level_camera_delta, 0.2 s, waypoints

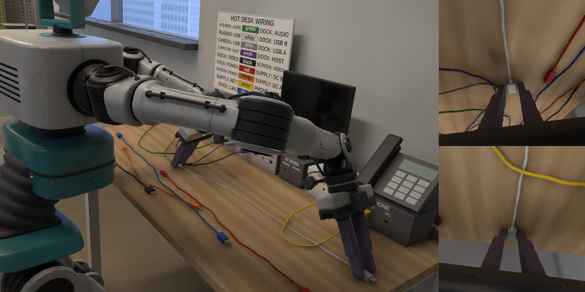R 334 506 706, 28 87 -41, 83 0 56, 26. L -101 504 1218, -39 87 31, -62 0 -78, 26. Base. Camera 1284, 2 34 94, 100 -6 0

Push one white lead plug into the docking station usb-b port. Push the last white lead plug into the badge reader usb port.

R500500500500500500500 L500503500500500500500 B500500500
